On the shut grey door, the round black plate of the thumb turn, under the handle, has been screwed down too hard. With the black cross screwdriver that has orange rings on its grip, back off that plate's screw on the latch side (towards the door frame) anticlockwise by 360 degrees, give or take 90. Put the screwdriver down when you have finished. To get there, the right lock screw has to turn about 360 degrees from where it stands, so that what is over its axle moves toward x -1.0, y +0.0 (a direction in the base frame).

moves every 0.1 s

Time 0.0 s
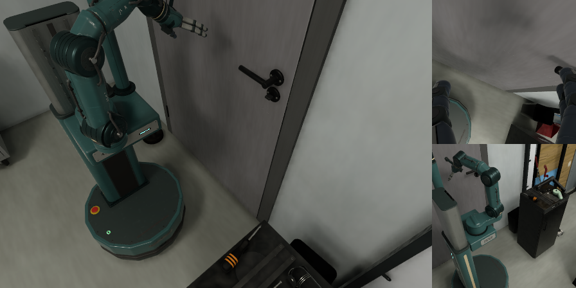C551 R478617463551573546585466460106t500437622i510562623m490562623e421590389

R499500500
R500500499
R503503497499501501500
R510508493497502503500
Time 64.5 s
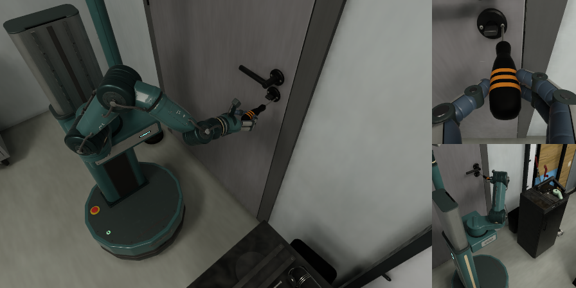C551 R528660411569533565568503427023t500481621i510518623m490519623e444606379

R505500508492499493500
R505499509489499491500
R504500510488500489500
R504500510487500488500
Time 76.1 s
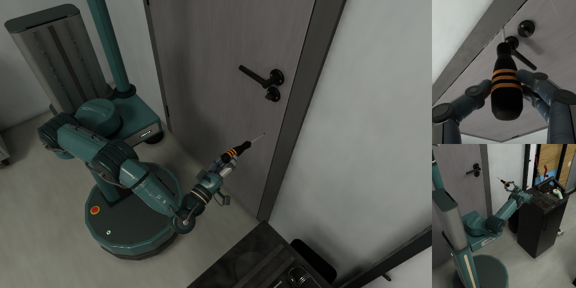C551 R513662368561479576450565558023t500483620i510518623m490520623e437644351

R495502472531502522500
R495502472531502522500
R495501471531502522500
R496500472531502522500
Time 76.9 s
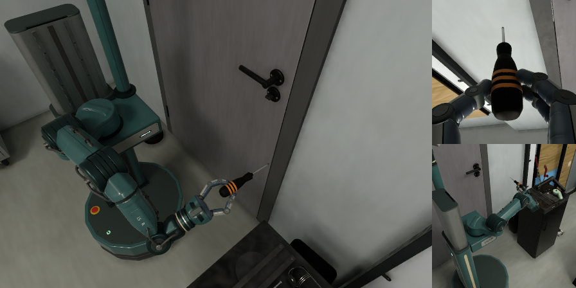C551 R511664342584471546445457572023t500483620i510518623m490520623e433640343

R498500475532502521500
R498500475532502521500
R499501475532502521500
R499500477532502521500
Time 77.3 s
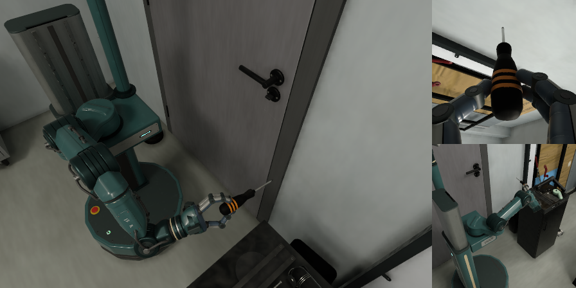C551 R511665330593482532469414541023t500483620i510518623m490520623e430634341

R499501478532502520500e494490497
R500502479533502520500
R500503480533502520500
R500504482533502519500
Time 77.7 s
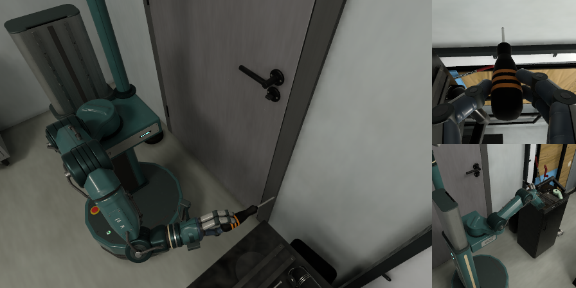C551 R512666320597499525500400495023t500483620i510518623m490520623e429629340

R500505484533502519500
R501505485533502519500
R501506486533502519500
R501507487533502519500
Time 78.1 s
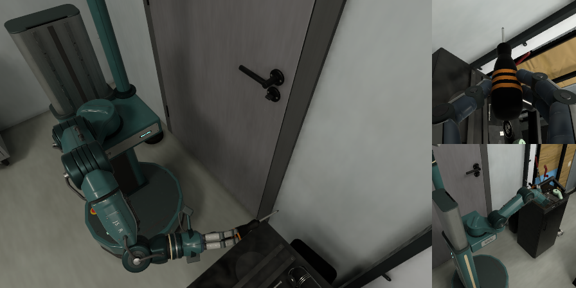C551 R512670313595516526528418449023t500483620i510518623m490520623e430628337

R501509489534502519500
R501514490534502518500
R501519490532502517500
R501528493525502514500
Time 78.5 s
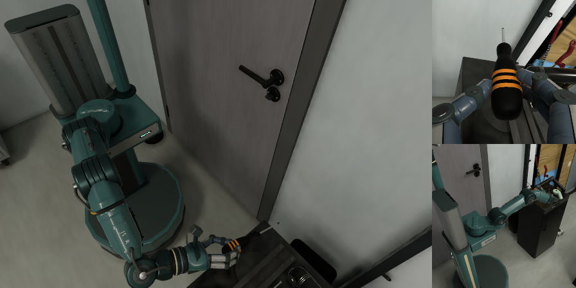C551 R513676308589528535544462418023t500483620i510518623m490520623e435635333

R501537495517501509500
R499533498509501504500
R499523500
R499511501
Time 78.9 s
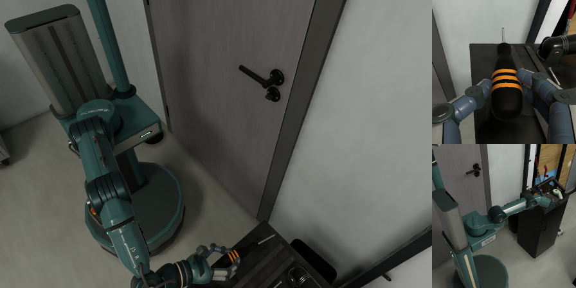C551 R513690307587530539546480413023t500483620i510518623m490520623e438648330

hold
R499500501
hold
R499500500
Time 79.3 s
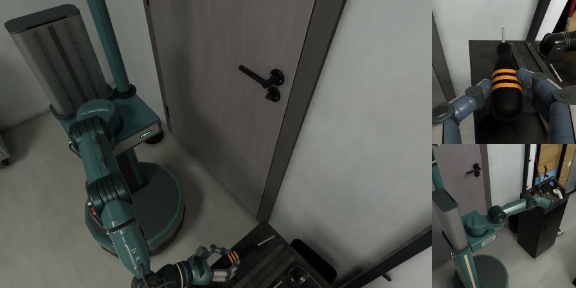C551 R513691307587530539545480413023t500483620i510518623m490520623e438648330

R499504501502501501500
R498509501505502502500
R499512499506502502500
R499512499506502502500
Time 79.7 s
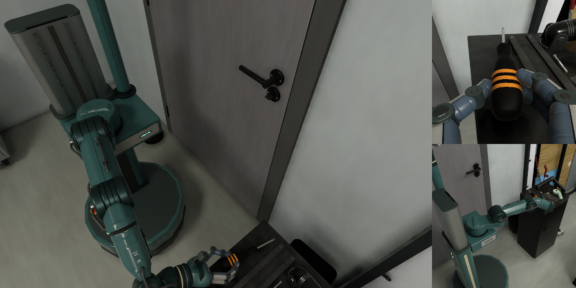C551 R513696306587530539544487411023t500483620i510518623m490520623e439652330

R499510500
R498506501501501500500t500517494i500485495m500484496
R499503502t500506498i500495499m500494499
Rt500499500i500501500m500501500
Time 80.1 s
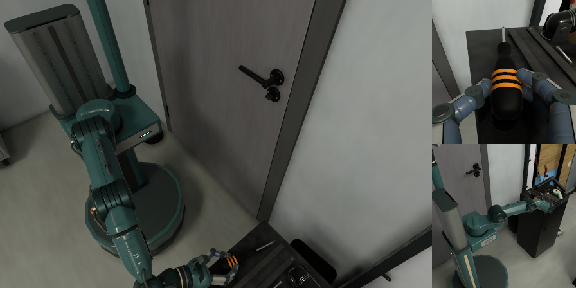C551 R513699306588530538543490410024t500482621i510519624m490521623e439655330

Rt500498500i500502500m500502500
Rt500497500i500503500m500503500
Rt500497500i500504500m500504500
Rt500486501i500514500m500511500
Rt500488501i500512499
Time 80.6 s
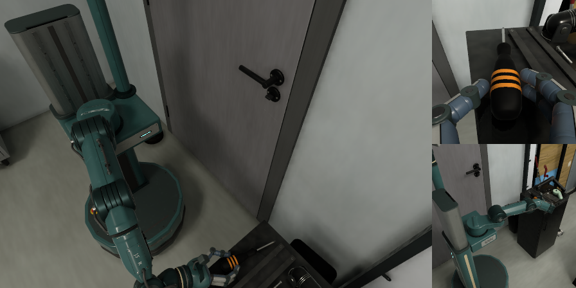C551 R513698306588530538543490410035t500476621i510525624m490526624e439655330

Rt500490501
hold
hold
Rt500499500
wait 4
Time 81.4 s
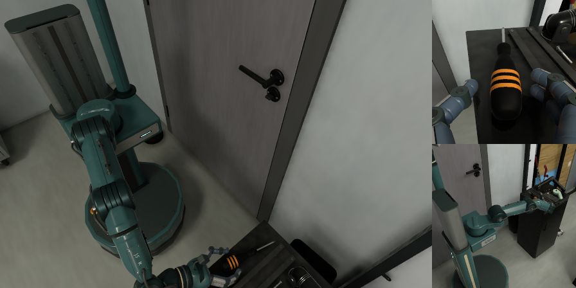C551 R513698306588530538543490410054t500466622i510534623m490534623e439655330

R499499502
hold
hold
hold
R499493501
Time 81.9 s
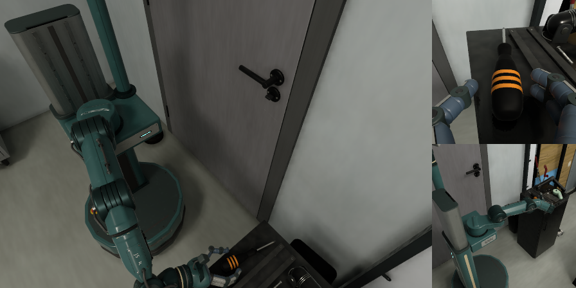C551 R513698307588530538543490410054t500466622i510534623m490534623e439655330

R499486500t500496500i500504500m500504499
R496478499t500487500i500512500m500512499
R493471498t500479500i500519500m500520500
R488465496i500520500m500520500
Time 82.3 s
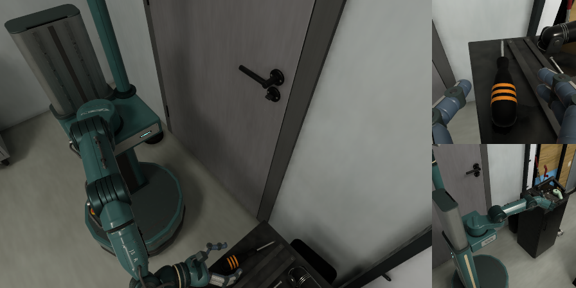C551 R512691306588530538543490410067t500459622i510540623m490540623e437647330

R484462495t500489500
R478464494t500493500
R475468492i500502500
R478476493e483491498
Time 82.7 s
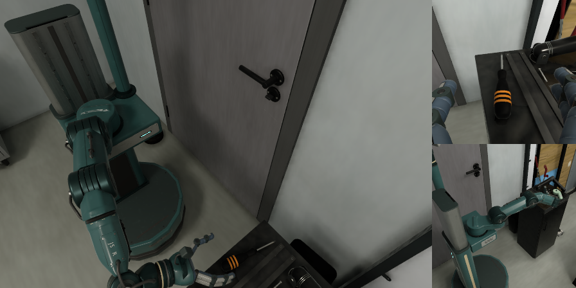C551 R503675302588530538542489410101t500442622i510557623m490557623e431636330

R484485495t500500499
R491493498t500501500
hold
hold
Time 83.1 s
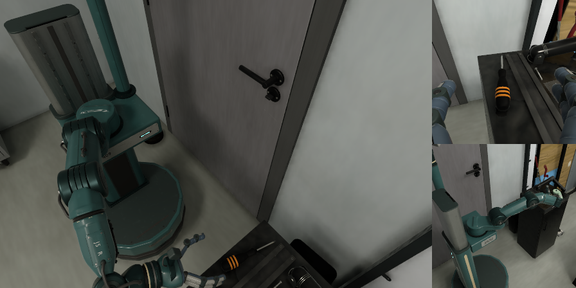C551 R499671301588530538543490410101t500442622i510557623m490557623e428635329

hold
hold
hold
hold
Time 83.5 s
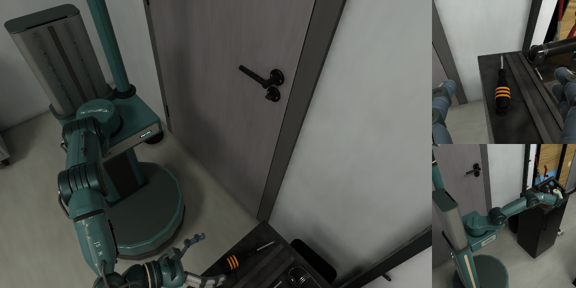C551 R499671301588530538543490410100t500442622i510557623m490557623e428635329

hold
hold
hold
hold
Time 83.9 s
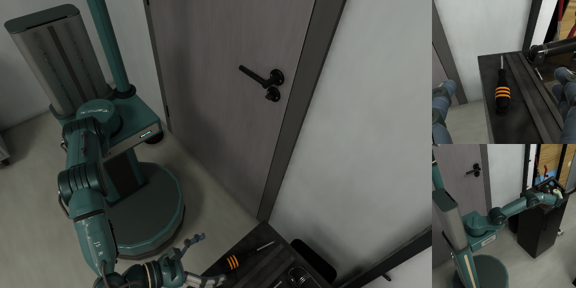C551 R499671301588530538543490410100t500442622i510557623m490557623e428635329

done
